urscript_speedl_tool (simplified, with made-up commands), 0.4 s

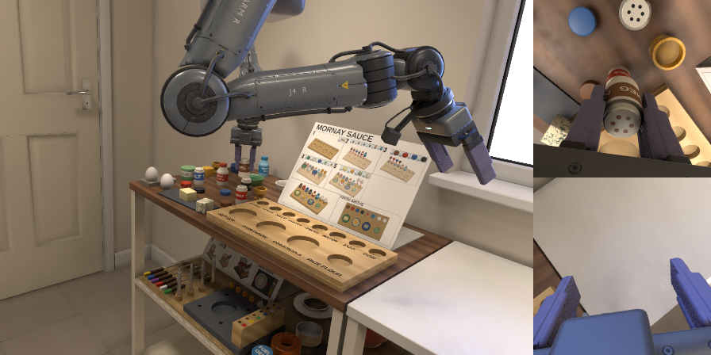R 370 158 717, 61 79 9, 25 -9 -96, 94. L -41 331 1270, 0 100 0, 100 0 -9, 35. Base. Camera 453, 2 27 96, 100 -9 0

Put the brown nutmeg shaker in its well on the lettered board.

right: speedl(in_tool([0.000, 0.000, 0.000, 0.00, 0.00, 0.00]), a=5)
right: rq_move(0)
left: speedl(in_tool([-0.120, 0.143, 0.062, -0.01, 0.00, 0.31]), a=5)
left: rq_move(184)
set_base([0.000, 0.000, 0.000])
